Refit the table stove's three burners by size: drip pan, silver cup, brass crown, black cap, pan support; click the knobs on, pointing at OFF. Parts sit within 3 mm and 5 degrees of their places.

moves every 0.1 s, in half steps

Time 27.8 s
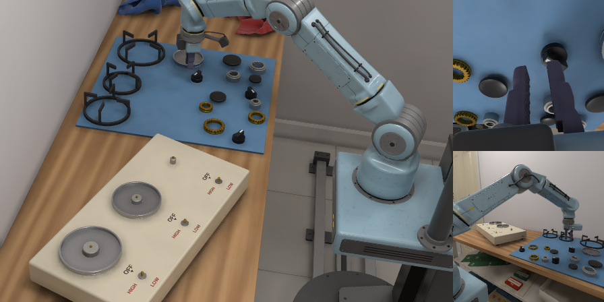C540 R500796697499600500477500597017e557716646

R514530597
R513536591
R509538568
R505536541
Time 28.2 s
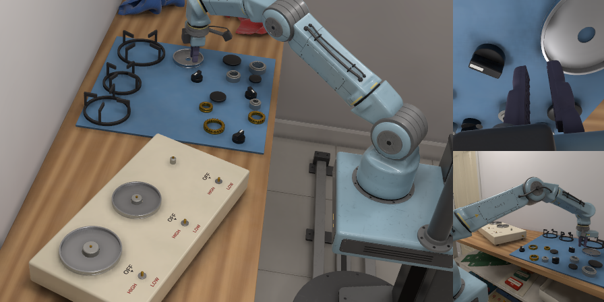C540 R502803715499600500477500597017e558729659

R501522517
hold
hold
hold
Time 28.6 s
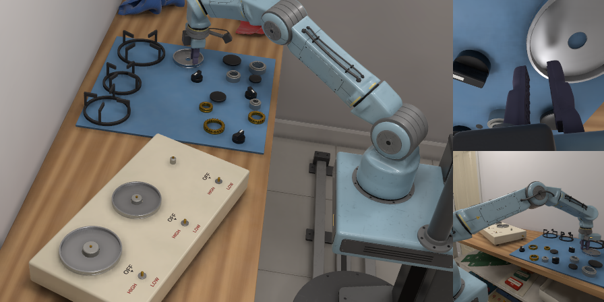C540 R503806717499600500477500597017e557732661

hold
hold
R499500497
hold
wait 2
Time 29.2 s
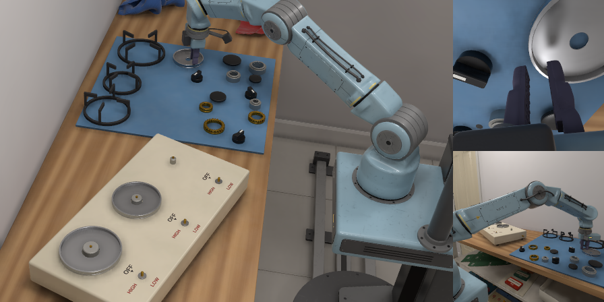C540 R503806717499600500477500597017e557731661

R490508496
R484516492
R485524493
R496520500500500500491
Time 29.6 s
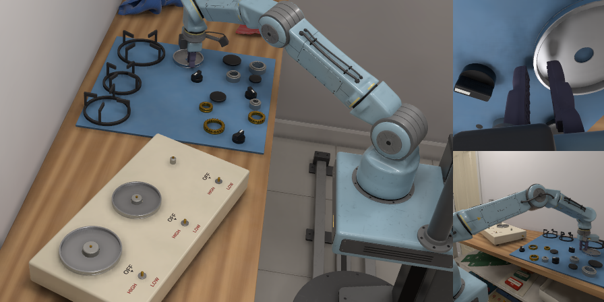C540 R500809716499600500477500597017e556734660

R500514504
R499506509
R498500506
hold
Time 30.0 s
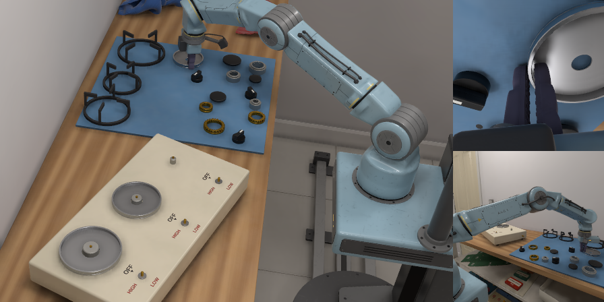C540 R500811717499600500477500597006e556736661

hold
R500500500500500500494
hold
hold
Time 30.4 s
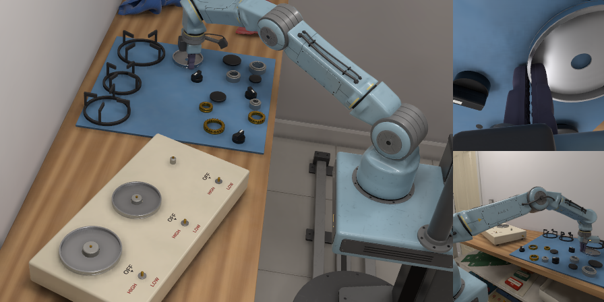C540 R500811717499600500477500597003e556736661

hold
hold
hold
R500490500
